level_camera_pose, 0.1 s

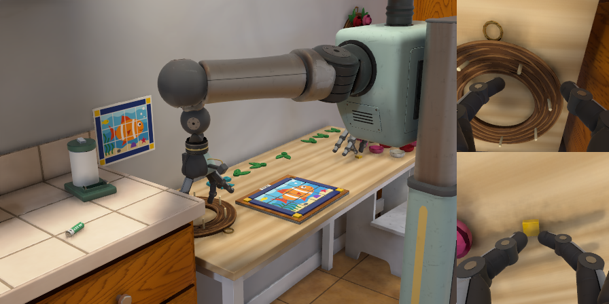R 478 654 1951, -1 100 1, -82 0 -58, 10, tips 0 -15 145, 23 101 131, 0 13 147, -23 103 129. L -93 588 1334, 1 100 2, -67 2 -74, 60, tips 0 39 145, 23 -101 131, 0 -38 147, -23 -102 129. Base. Camera 1410, -1 32 95, 100 3 0
R619664738499600501418500442010t500500500i500500500m500500500r500500500 L477647583501600502433502426060t500500500i500500500m500500500r500500500 B500500500

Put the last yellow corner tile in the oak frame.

R619667738499600501418500442010i500502498 Lt500501500i500497497
